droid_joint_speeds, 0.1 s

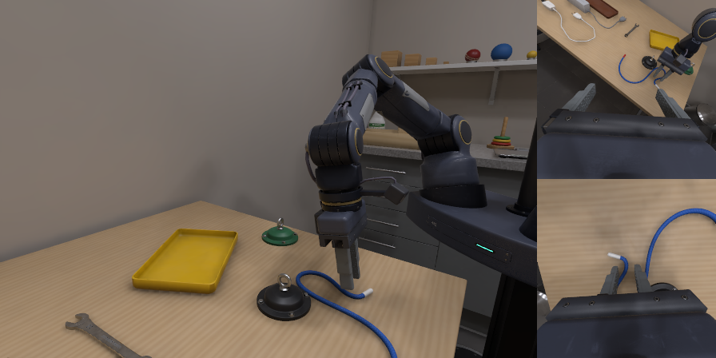R joints -18 70 21 60 -29 67 91, 527 100 840, -13 14 -98, 73 68 0, 28. L joints 31 -3 -7 121 52 41 84, 420 340 1024, 70 -35 -62, -33 -93 15, 110. Torso joints 485. Camera 790 493 1118, -27 -93 -24, -96 28 2

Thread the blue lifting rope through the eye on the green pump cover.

[0.00, 0.11, -0.04, 0.00, -0.01, -0.11, 0.00, 0.75, 0.00, 0.00, 0.00, 0.00, 0.00, 0.00, 0.00, 0.00, 0.000]
